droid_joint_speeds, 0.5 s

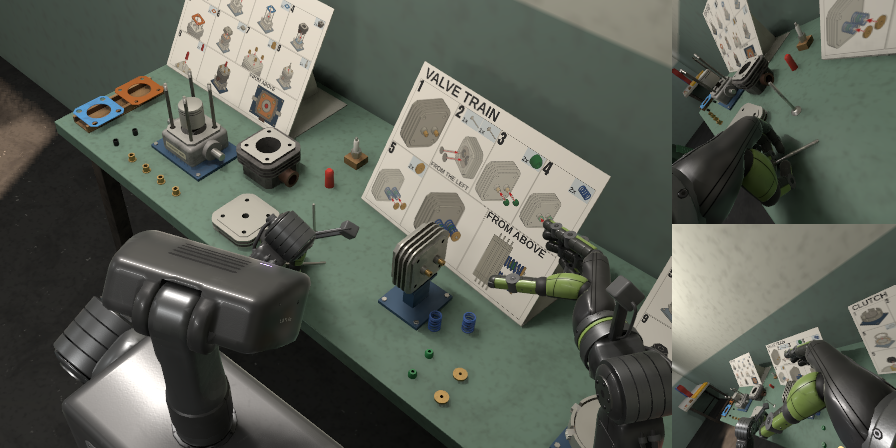R joints 53 30 7 123 79 -89 86, 424 -142 401, 3 97 -22, 100 -3 0, 96, tips 15 -12 123, 21 106 124, 4 106 125, -13 107 122, -28 104 102. L joints 23 18 -10 113 -12 -113 53, 475 312 3, 1 1 -100, -61 -79 -1, 4, tips 18 -33 106, 18 -61 108, 6 -44 75, -10 -40 67, -21 -39 60. Torso joints 374. Base. Camera -231 -403 1127, 53 46 -71, 65 -76 0

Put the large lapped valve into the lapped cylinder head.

[0.00, 0.00, 0.00, 0.00, 0.00, 0.00, 0.00, 0.00, 0.000, 0.000, 0.000, 0.000, 0.000, 0.000, 0.000, 0.000, 0.000, 0.000, 0.000, 0.000, 0.000, 0.000, 0.000, 0.00, 0.00, 0.00, 0.00, 0.00, 0.00, 0.00, 1.00, 0.000, -0.009, 0.000, 0.002, 0.017, 0.000, 0.000, 0.000, 0.000, 0.000, 0.000, 0.000, 0.000, 0.000, 0.000, 0.000, 0.000, 0.000, 0.000]
